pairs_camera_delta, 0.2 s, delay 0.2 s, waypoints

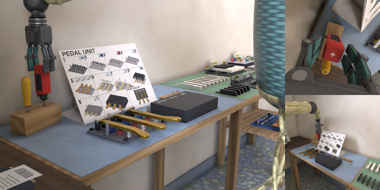R -370 -103 1226, 0 97 25, 90 11 -42, 61. Camera 432, 0 -97 -26

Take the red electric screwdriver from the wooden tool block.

position x=+0 y=+43 z=+11 rotation rx=+0.2 ry=-0.1 rz=+0.2 grip=-3
